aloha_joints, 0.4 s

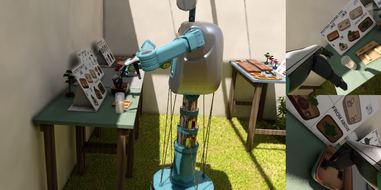R joints 28 27 -37 86 3 -73 42, 520 -283 56, -6 -20 -98, 98 -20 -2, 0, tips 15 38 124, 17 51 126, 6 44 69. L joints 70 38 -81 133 36 -98 87, 395 109 243, 0 0 -100, -100 0 0, 96, tips 15 12 123, 21 -106 124, 4 -106 125. Torso joints 423. Base. Camera 243 1847 678, 4 -95 -30, -100 -5 4
[1.226, 0.656, -1.420, 2.322, 0.623, -1.713, 1.526, 1.00, 0.015, 0.012, 0.123, 0.021, -0.106, 0.124, 0.004, -0.106, 0.125, 0.495, 0.476, -0.645, 1.509, 0.057, -1.279, 0.736, 0.00, 0.015, 0.038, 0.124, 0.017, 0.051, 0.126, 0.006, 0.044, 0.069, 0.423, 0.000, 0.000, 0.000]

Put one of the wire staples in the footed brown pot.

[1.226, 0.659, -1.419, 2.322, 0.623, -1.710, 1.525, 1.00, 0.015, 0.012, 0.123, 0.021, -0.106, 0.124, 0.004, -0.106, 0.125, 0.443, 0.539, -0.539, 1.506, 0.275, -1.131, 0.692, 0.00, 0.015, 0.042, 0.123, 0.018, 0.047, 0.125, 0.006, 0.044, 0.069, 0.423, 0.000, 0.000, 0.000]
